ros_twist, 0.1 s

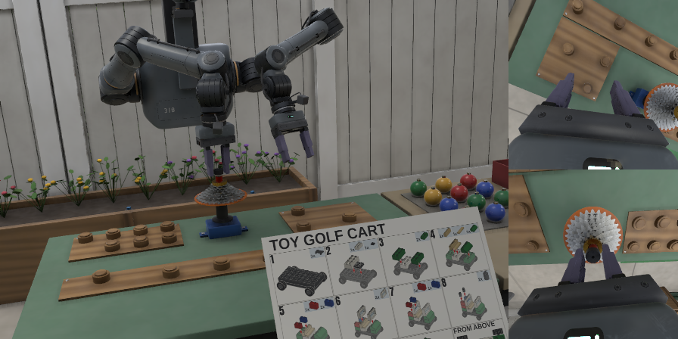R 588 14 177, 0 0 -100, 14 -99 0, 34. L 557 246 182, 47 12 -88, 26 -97 0, 68. Base. Camera 1991 -170 581, -94 19 -28, 21 97 -6

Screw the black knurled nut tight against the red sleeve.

right_twist: {linear: {x: 0.003, y: 0.001, z: 0.001}, angular: {x: 0.01, y: 0.00, z: 2.12}}
right_gripper: {position: 0.034}
left_twist: {linear: {x: 0.000, y: 0.000, z: 0.000}, angular: {x: 0.00, y: 0.00, z: 0.00}}
left_gripper: {position: 0.068}
cmd_vel: {linear: {x: 0.000, y: 0.000}, angular: {z: 0.00}}
